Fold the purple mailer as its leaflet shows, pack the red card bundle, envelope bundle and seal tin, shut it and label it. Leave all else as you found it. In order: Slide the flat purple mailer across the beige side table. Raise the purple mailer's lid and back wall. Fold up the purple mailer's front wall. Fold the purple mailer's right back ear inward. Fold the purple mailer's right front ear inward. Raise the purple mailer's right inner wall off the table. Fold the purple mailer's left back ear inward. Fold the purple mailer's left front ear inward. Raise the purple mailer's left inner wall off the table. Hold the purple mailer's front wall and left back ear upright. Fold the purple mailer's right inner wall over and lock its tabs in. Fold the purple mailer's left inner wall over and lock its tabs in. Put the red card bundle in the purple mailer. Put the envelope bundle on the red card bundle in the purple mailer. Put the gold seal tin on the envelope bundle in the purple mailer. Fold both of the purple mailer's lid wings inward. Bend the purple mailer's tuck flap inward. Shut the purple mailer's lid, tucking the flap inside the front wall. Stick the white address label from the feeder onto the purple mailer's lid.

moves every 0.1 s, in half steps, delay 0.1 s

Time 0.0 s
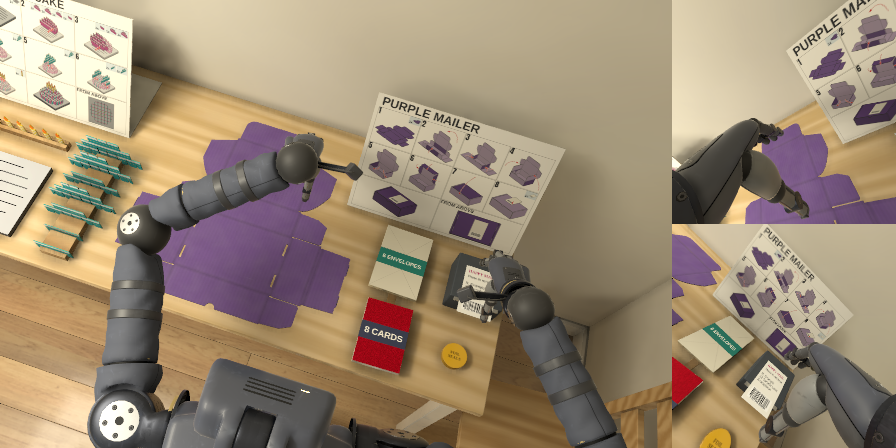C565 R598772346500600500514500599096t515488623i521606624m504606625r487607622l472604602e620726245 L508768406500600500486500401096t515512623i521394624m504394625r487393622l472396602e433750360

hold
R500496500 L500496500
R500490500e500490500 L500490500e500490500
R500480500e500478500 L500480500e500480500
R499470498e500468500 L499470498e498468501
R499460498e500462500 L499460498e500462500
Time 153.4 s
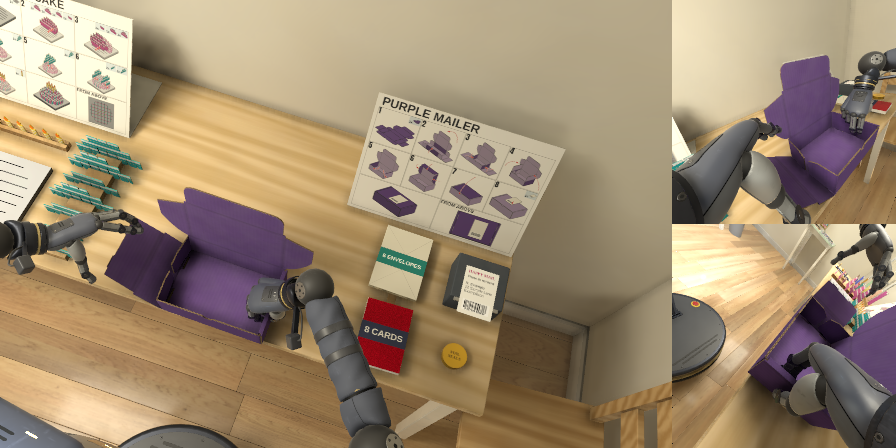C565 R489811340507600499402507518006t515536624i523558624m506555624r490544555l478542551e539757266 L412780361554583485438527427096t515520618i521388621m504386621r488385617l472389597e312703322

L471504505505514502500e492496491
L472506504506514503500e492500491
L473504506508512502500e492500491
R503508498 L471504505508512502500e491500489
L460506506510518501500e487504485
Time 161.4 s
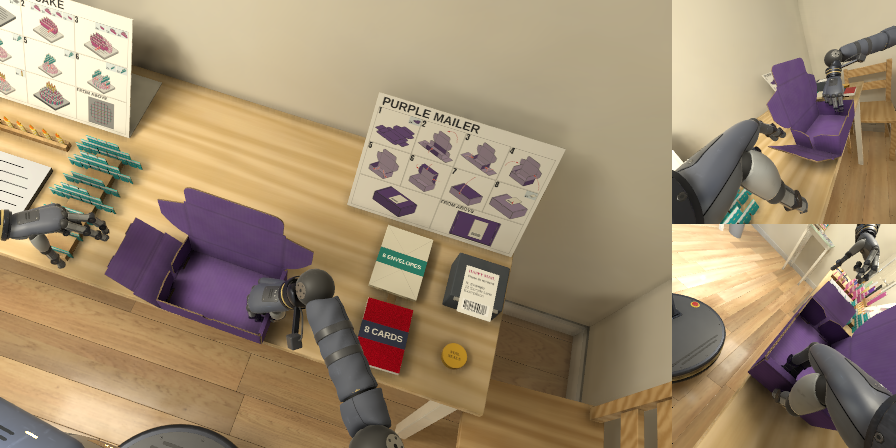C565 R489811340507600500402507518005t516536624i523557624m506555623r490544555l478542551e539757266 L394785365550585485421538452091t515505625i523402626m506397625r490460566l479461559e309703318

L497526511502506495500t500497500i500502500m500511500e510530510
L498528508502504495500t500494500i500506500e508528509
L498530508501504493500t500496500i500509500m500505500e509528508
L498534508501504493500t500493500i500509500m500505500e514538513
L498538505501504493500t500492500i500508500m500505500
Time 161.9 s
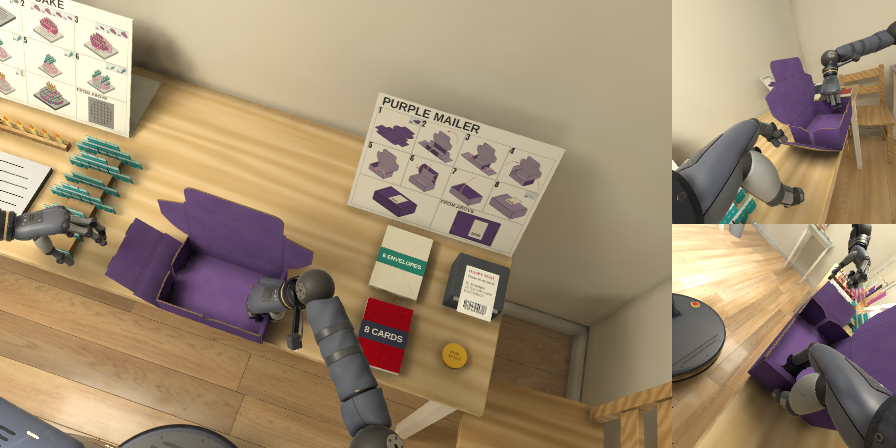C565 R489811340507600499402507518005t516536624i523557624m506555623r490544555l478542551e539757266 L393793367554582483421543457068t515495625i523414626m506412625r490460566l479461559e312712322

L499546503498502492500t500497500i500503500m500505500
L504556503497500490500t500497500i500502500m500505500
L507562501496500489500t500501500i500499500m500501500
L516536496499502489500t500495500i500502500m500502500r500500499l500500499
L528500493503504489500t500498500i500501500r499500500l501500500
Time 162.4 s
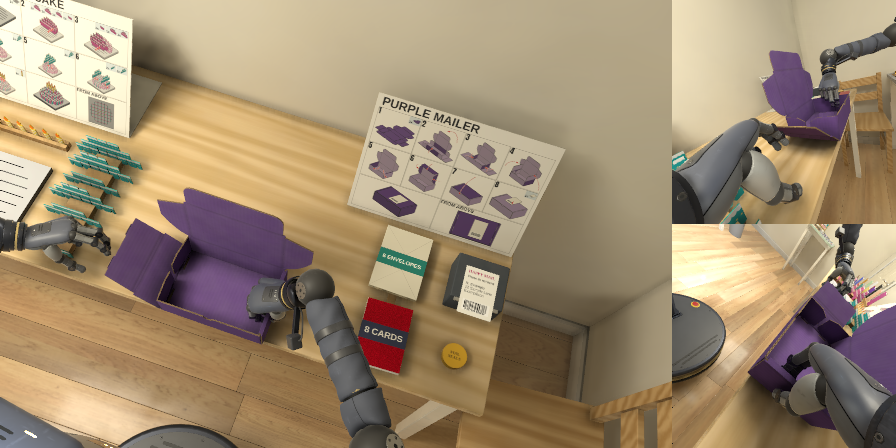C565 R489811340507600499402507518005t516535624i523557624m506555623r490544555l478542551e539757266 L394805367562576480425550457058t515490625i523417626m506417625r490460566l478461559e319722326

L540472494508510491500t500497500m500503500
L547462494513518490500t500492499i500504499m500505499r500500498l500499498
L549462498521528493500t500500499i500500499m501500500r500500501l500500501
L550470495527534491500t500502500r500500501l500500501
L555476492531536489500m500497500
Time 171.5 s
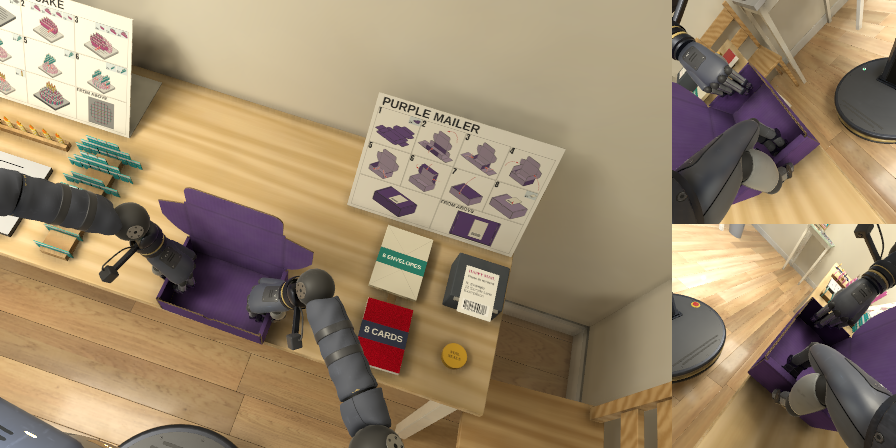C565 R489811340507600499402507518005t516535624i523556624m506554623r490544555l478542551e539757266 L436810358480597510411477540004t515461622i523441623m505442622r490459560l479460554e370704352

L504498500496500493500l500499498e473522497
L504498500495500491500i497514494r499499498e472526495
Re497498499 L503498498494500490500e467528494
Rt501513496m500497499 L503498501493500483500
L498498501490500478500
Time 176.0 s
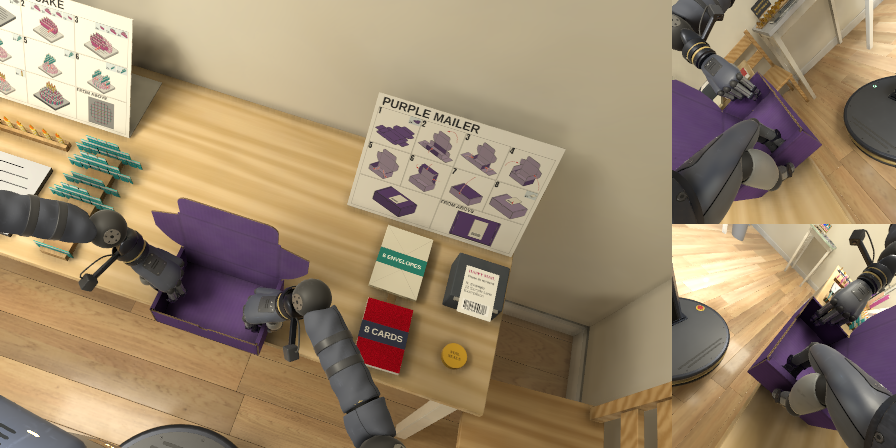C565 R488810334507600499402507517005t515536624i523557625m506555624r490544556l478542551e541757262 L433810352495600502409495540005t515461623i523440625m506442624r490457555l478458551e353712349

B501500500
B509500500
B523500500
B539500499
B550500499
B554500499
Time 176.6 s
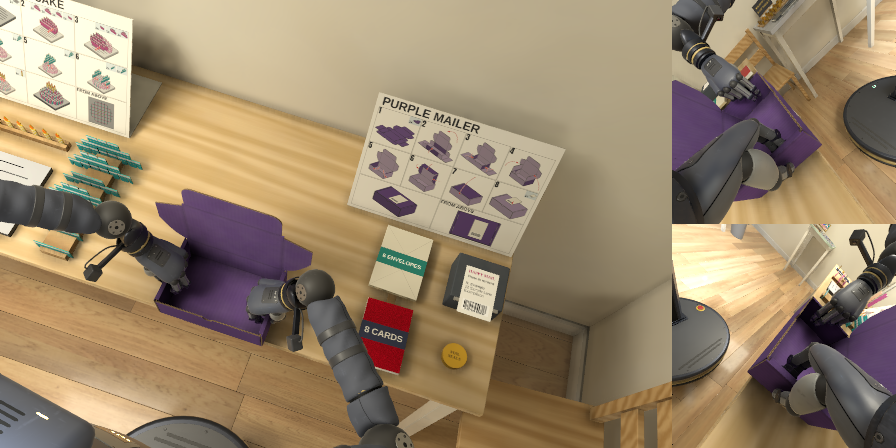C565 R490809341507600499402507518005t515536624i523556625m506555624r490543556l478542551e544757270 L436809359496600503409495540005t515461623i523440625m506442624r490457555l478458551e356713357

B552500499
B545500499
B532500499
Lt502490497i499506498 B516500499
hold
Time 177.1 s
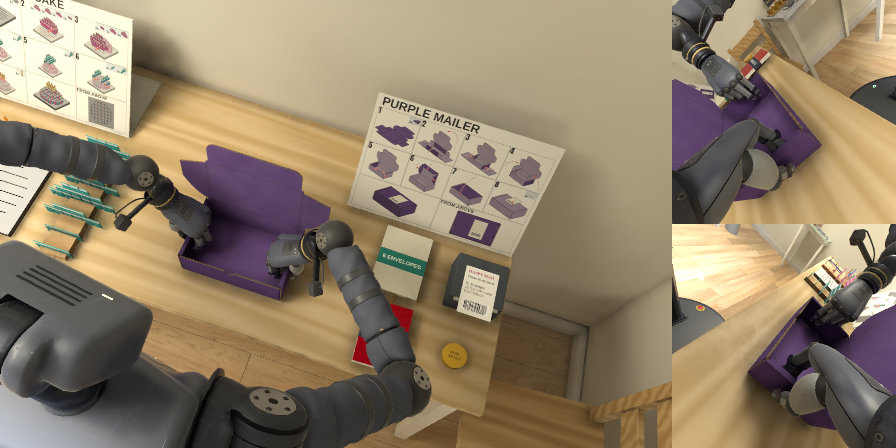C565 R499810366507600498402507518005t515536624i523556625m506555624r490544556l478542551e552757294 L444810384495600502409495541005t515461624i523440625m506442624r490456555l478458551e364713381

hold
hold
hold
hold
R501500502
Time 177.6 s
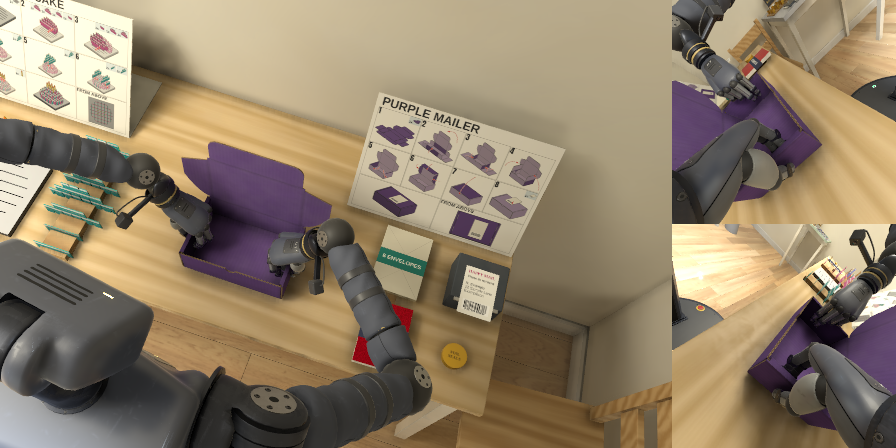C565 R499810366507600499402507518005t515536624i523556625m506555624r490544556l478542551e552757294 L444810384495600503409495541005t516461624i523440625m506442624r490457555l478458551e365713382

hold
hold
hold
hold
R500508504 L499508503
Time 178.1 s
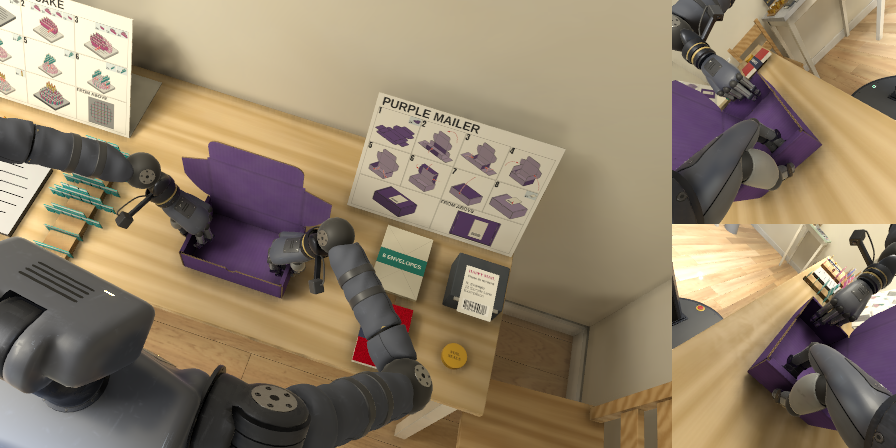C565 R499810366507600499402507518005t515536624i523556625m506555624r490544556l478542551e552757294 L444810385496600502409495541005t516461624i523440625m506442624r490457555l478458551e365713382

R498516505t500509497i499495498m500496498 L499516503t501492497i499505498
R497514506t500503499i500498499m500499499 L498516501t500497499i500502499m500501499
R497510504t500499500i500501500m500501500 L497512502t500501500i500499500m500499500
R499508503t500499500i500503501m500503501 Lt500501500i500497501m500497501
R499506503t500498500i500504501m500504501 L497510502t500503500i500496501m500496501
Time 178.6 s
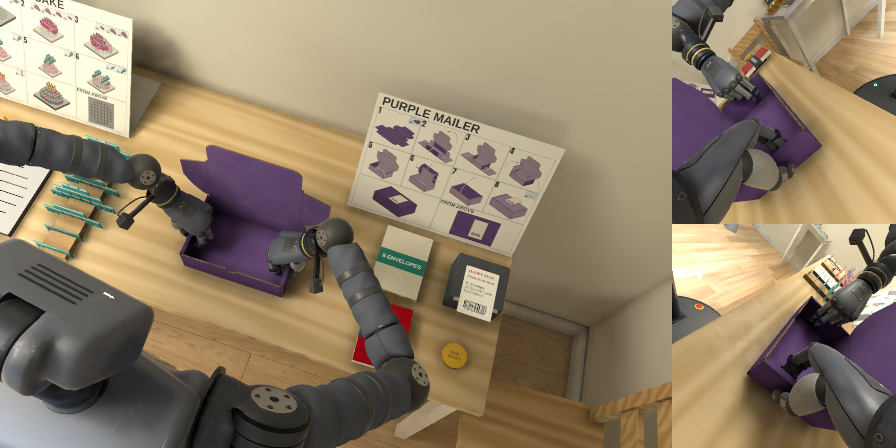C565 R498811367507600499402507518007t515533625i523556624m506555623r490544555l478542551e551758295 L444811385496600503409495541007t516463624i523440624m506442624r490456555l478458551e365714382

R501504502t500497499i500505500m500505500 L497506502t500503500i500495500m500495500
R501500502m500504500r500499502l500500501 L497504502t500506500m500496500r500501502l500501501
R501492502t500490500i501512500m500512501r500497508l501497503 L497496502t500513500i500489500m500489501r500502507l501503503
R504480503499500503500t500496500i501505500m500507501r500498507l501498505 L498484501497500499500t499506500i500497500m500497501r500504508l500501504
R505458504499500507500t500490501i501511501m501512501r500498510l501499503 L501460502496500497500t499511500i500492500m500491500r500502510l501501503
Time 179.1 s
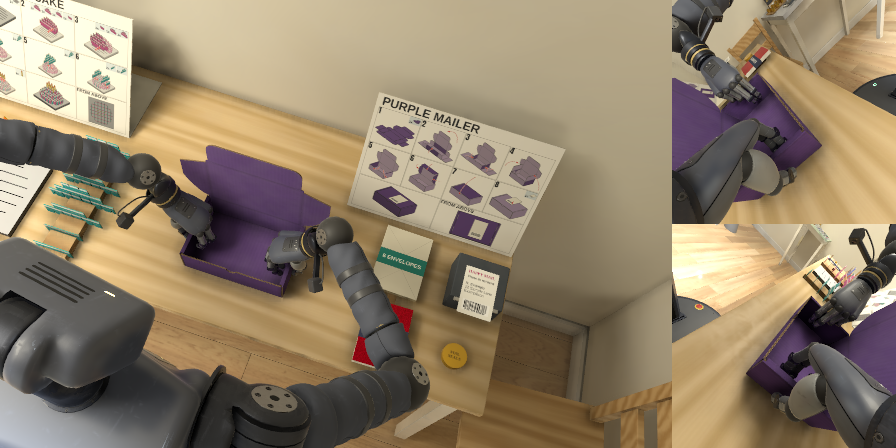C565 R498811368507600499402507518021t515528624i523564625m506563624r490542558l478541553e551758296 L444811385496600503409495541023t516471624i523432625m506434625r490458557l478459552e365713382

R506436506501500511500t500497500i500504500m501505500r500499506 L504436503494500494500t500505500i500498500m500497500r500501504l501501505
R510428501504504511500t500492500i500509500m500509500r500500502l500500502 L497426504495494491500t500509500i500493500m500491500r500500503
R515430494504512511500t500498500i500502500m500502500 L488428502496486489500t500504500i500498500m500497500l500500504
R530432483503534514500t500492500i500507500m500507500 L465430504497464486500t500507500i500493500m500493500l500500502
R542436476504552516500t500496500i500503500m500503500l501500502 L449432503497444483500t500503500i500497500m500497500
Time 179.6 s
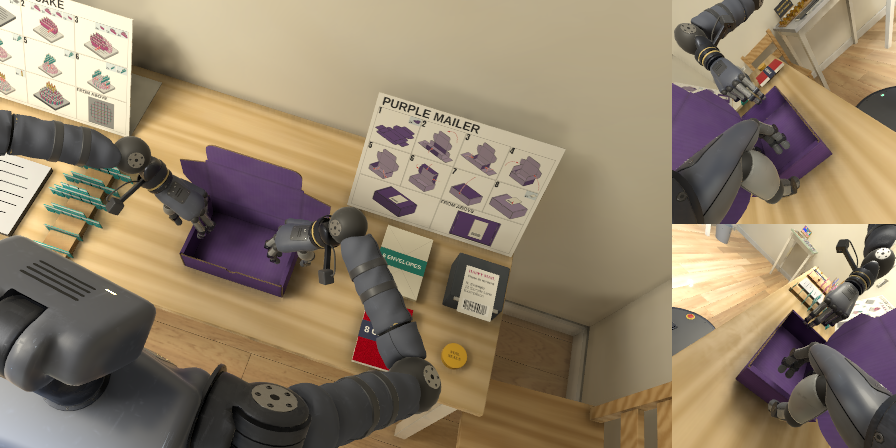C565 R500796368499600501402498522043t515518624i524576625m506576625r490540566l478539557e555753293 L444796386502600500407502537044t515483624i523424625m506424625r490460566l479461559e357707380

R544444473506558515500t500492500i500507500m500508500 L448444502497442483500t500507500i500493500m500493500e411456449
R536454475507550512500i500505500 L458458499498454488500e431470454
R522476485504530507500l500500501 L477478499497474495500e462484473
R508494498 Le492490493
R502502503498502501500
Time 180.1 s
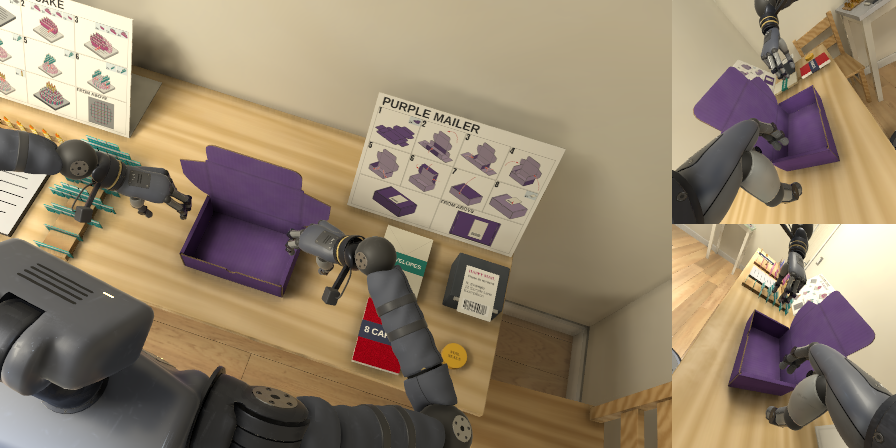C565 R509782362489599509421486559059t515510625i524584625m506584625r490541566l479539559e565747274 L433782386514599501401514496059t515490624i523416625m506416625r490460566l479461560e338697369

L500502504500500500500
hold
hold
hold
hold
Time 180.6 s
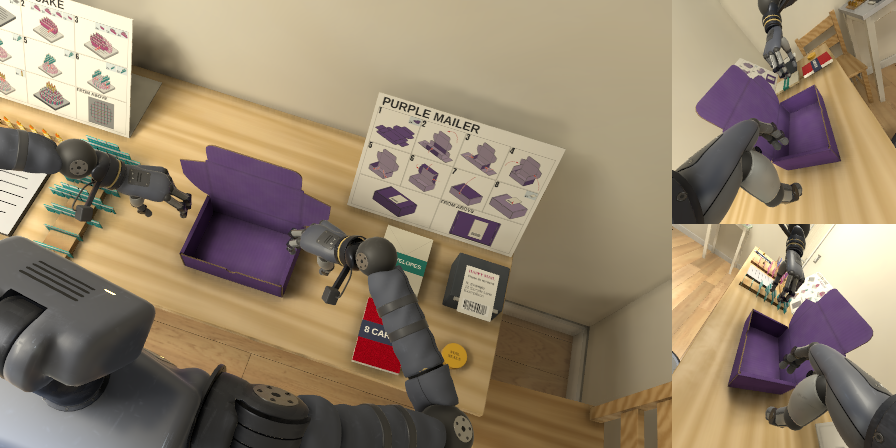C565 R509782363489599508421486560060t515509625i524584625m506585625r490541566l478539559e565747274 L433782387514599501401514495060t515491624i523416625m506416625r490460566l479461560e338697369

L500502500
R503502501
hold
hold
hold
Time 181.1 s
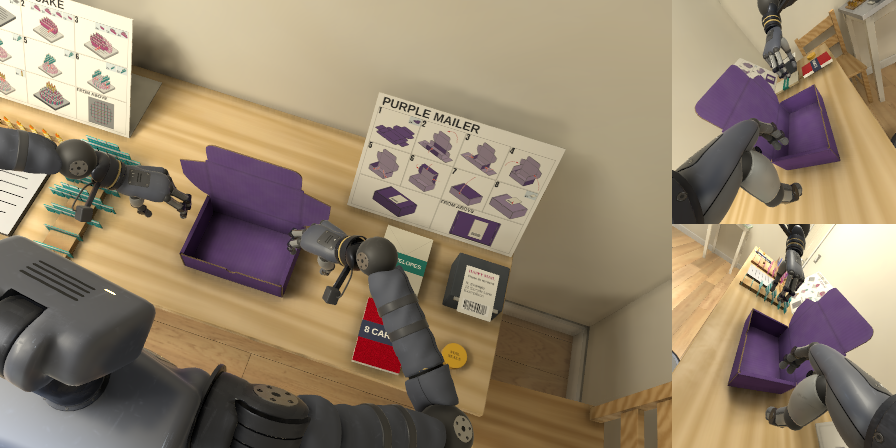C565 R510783363489599508421486560060t515509625i524584625m506585625r490541566l478539559e565747274 L433783387514599501401514495060t515491624i523416625m506416625r490460566l479461560e338697369

hold
Rt500498500i500503500
Rt500488500i500515498m500508500r500499505l501499501
Rt499473495i499531491m499519497r498509529l501498514
Rt499464487i497533487m498536488r495545548l497520540
Rt500468483i497527486m498534486r496576536l492563538
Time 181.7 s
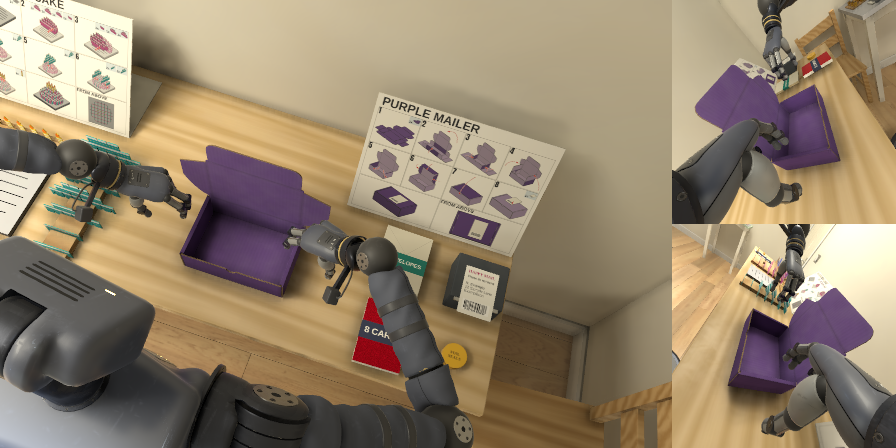C565 R510783363489599508421486560096t514482620i523613617m505606621r488552599l479539580e565747274 L433783387514599501401514495060t515491624i523416625m506416625r490460566l479461560e338697369

Rt498482487i499516490r499572509l489584506
Rt501493493i500508494m499511493r502545490
Rt501498497r502519491l500523485
Rr501509495l501507492
R521506484500494500500t500501500i500500501m500499500r501501500l501501499 L479494500495490496500
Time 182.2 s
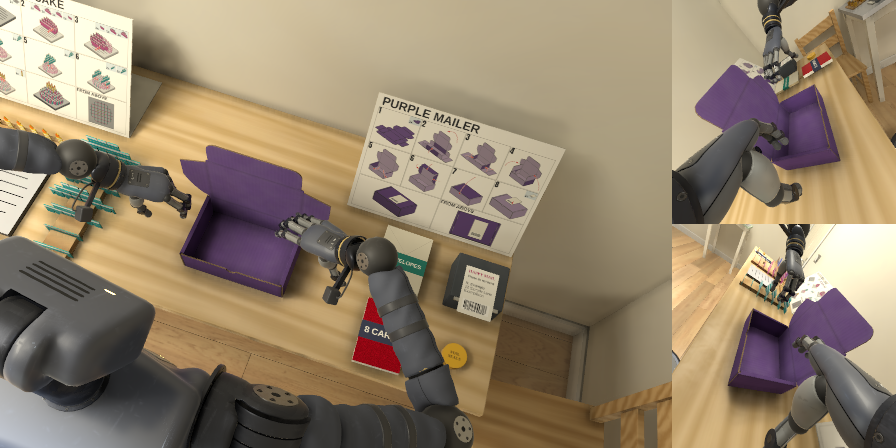C565 R510783363489599508421486560096t515464607i521629607m504630608r487629606l470622587e565747274 L433783387514599501401514495060t515491624i523416625m506416625r490460566l479461560e338697369

R560520455498484497500t500504503i500498502m500497502 L442482498488472491500e430518441
R596534425497476495500t500504504i500495504m500495504r500495504l501497503 L414472498480460486500e398536404
R619540405498468492500t500503504i500495505m500496504 L406470496480458486500e401538390
R628542400497466490500t500502503i500496504m500496504r500495504l501496504 L425478497485466490500
R625542409495466491500t500502502i500495504m500496504r500496503 L466490501491484496500
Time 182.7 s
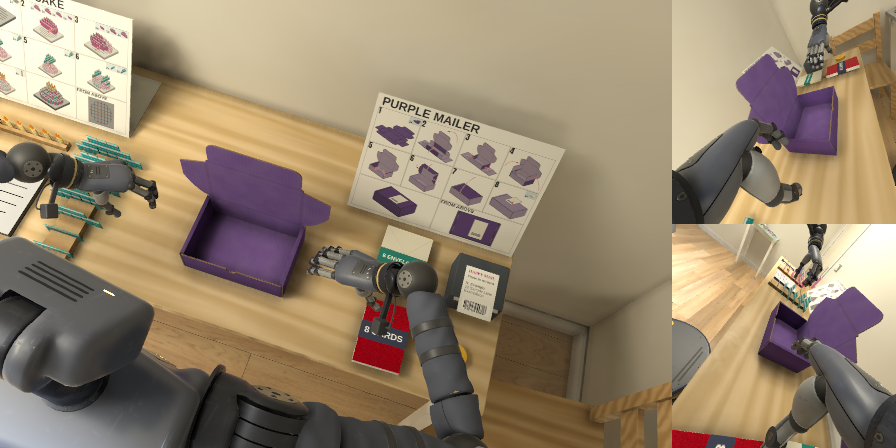C565 R535791344493600505409492541096t515469611i521624612m504625613r488624610l471620589e570734258 L414777386525597493409521464060t515491624i523416625m506416625r490460566l479461560e317703347

R604536428494472494500t500503502i500493505m500495504r500496504 L495498503
R573528450496482497500t500503502m500495504r500496503l501497503 L503502505498500501500
R539516471498490497500t500503502m500497502
R513504486t500503502
R501500497499498498500m500499500
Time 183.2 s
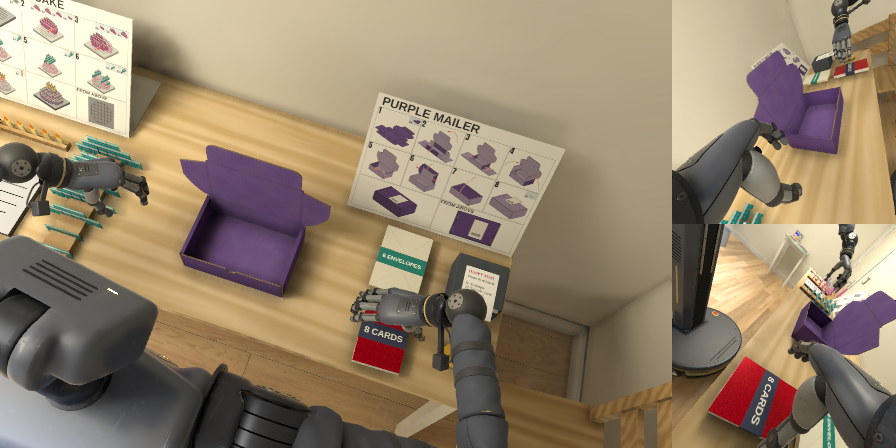C565 R552797332496600502404495527096t515473614i521618617m504619618r488619614l472616593e571729253 L414776386526596492410520461060t515491624i523416625m506416625r490460566l479461560e316704346

R500500500t500502501i500498501m500498501
Ri500500499m501500500
Ri500501499m500501500
hold
hold
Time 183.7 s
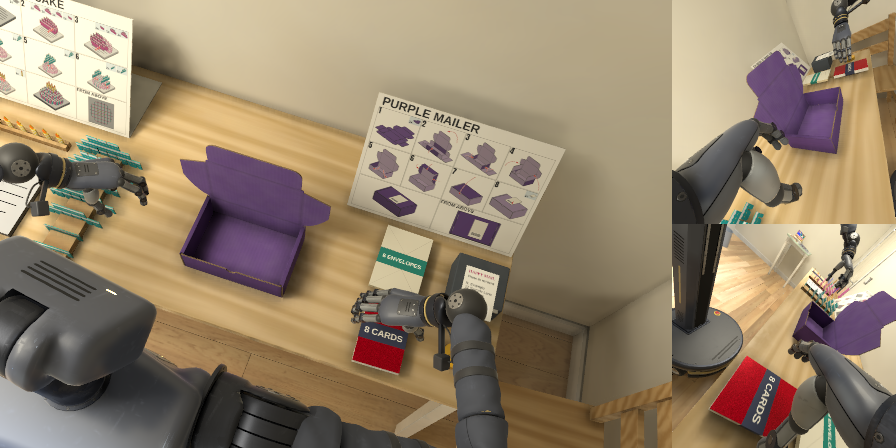C565 R552797332496600501404496527096t515476616i521617617m504618618r488619614l472615594e571729253 L414777386525596492410520462060t515491624i523416625m506416625r490460566l479461560e316704346

hold
R497500499 L500498500
hold
L499500498
L499500498
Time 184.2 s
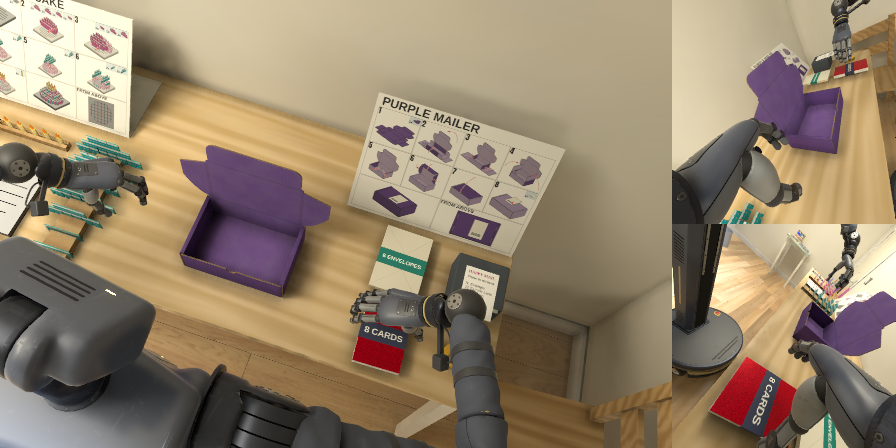C565 R551797331496600501404496527096t515476616i521618616m504619618r488619614l472615594e571729253 L413776386525596492410520462060t515491624i523416625m506416625r490460566l479461560e316704346

hold
R500506500
R503538501
R505572502
R505578502
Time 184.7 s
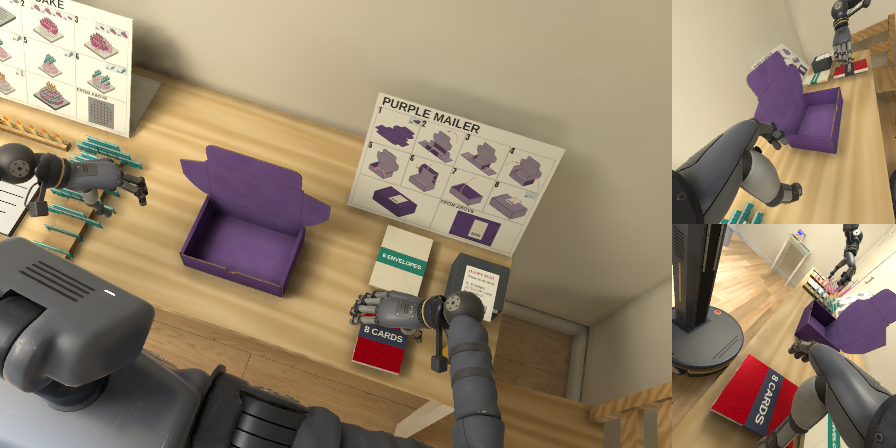C565 R552802331496600501404496526096t515476616i521618616m504619618r488619614l472615594e571731254 L413776386526596492410521462060t515491624i523416625m506416625r490460566l479461560e316704346

R503564501
R500544500
R499526498
R500510500
hold
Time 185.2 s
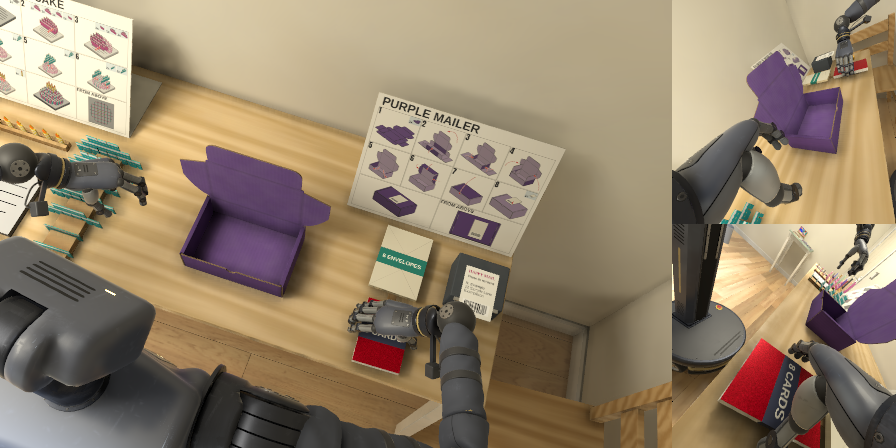C565 R552815332496600501404496527096t515476616i521618616m504619618r488619614l472615594e568740256 L413776386526596492410521462060t515491624i523416625m506416625r490460566l479461560e316704346

R500500500
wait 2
Rt500505503i500496503m500494504r500496503l500496503
hold
Ri500495503m500494503r500495503l500496504
Ri500495503m500494503r500495503l500494505
